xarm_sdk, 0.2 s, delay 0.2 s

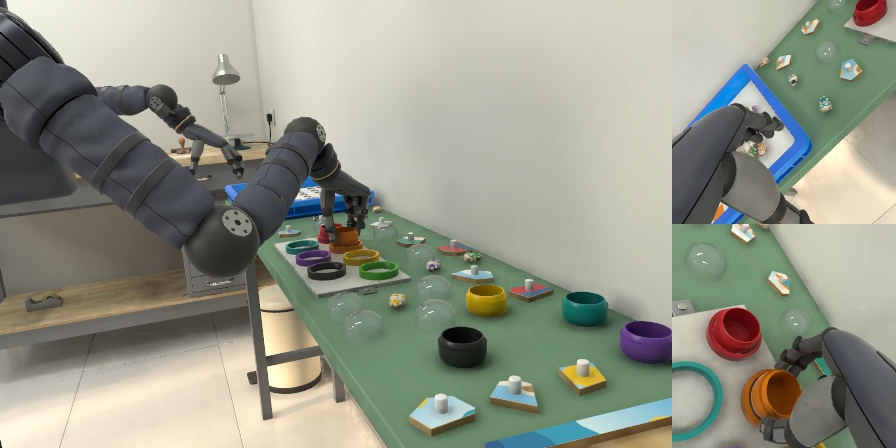R 585 -113 43, 0 0 -100, 94 34 0, 47, tips 15 15 124, 24 77 125, 6 77 125, -10 42 56, -22 42 51. L 470 310 135, 0 0 -100, -91 42 0, 96, tips 15 12 123, 21 -106 124, 4 -106 125, -13 -107 122, -28 -104 102. Base. Camera 63 -1027 301, 47 85 -22, 86 -50 -8
right.set_servo_cartesian([584.7, -113.1, 43.3, 179.9, -0.2, 110.2])
right.set_gripper_position(419)
right.move_thumb(15.1, 14.6, 124.3)
right.move_index(24.0, 76.7, 125.1)
right.move_middle(6.3, 77.2, 125.3)
right.move_ring(-9.9, 42.2, 55.9)
right.move_little(-21.8, 42.2, 50.7)
left.set_servo_cartesian([470.1, 309.7, 134.8, -179.9, 0.2, -114.9])
left.set_gripper_position(850)
left.move_thumb(15.1, 12.0, 123.1)
left.move_index(21.1, -105.7, 124.2)
left.move_middle(4.0, -106.2, 125.3)
left.move_ring(-12.5, -106.9, 121.6)
left.move_little(-28.2, -104.4, 102.2)
base.move(0.0, 0.0, 0.0)

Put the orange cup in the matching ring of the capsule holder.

right.set_servo_cartesian([584.7, -113.2, 33.6, 179.9, -0.2, 110.2])
right.set_gripper_position(287)
right.move_thumb(16.1, 29.3, 122.3)
right.move_index(23.5, 69.2, 124.1)
right.move_middle(6.1, 69.7, 123.0)
right.move_ring(-10.4, 41.7, 56.6)
right.move_little(-21.4, 42.2, 50.5)
left.set_servo_cartesian([470.0, 309.5, 134.8, -179.9, 0.2, -114.9])
